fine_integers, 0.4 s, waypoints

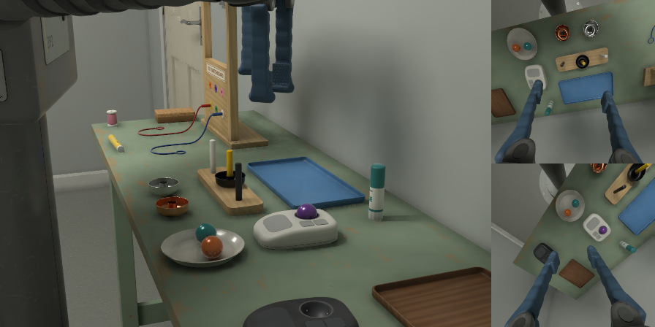R 409 -129 269, -1 -1 -100, 47 88 -1, 61. L 404 153 261, 0 0 -100, 12 99 0, 124. Camera 303 -968 421, 8 95 -30, 100 -8 -1
40858,-12915,26891,-7520,-30441,144,6067,40442,15346,26059,1966,31336,-53,12400

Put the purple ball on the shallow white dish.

46700,-3303,16101,-14879,-27659,-47,4763,40450,15820,26129,1950,31354,-3,12400
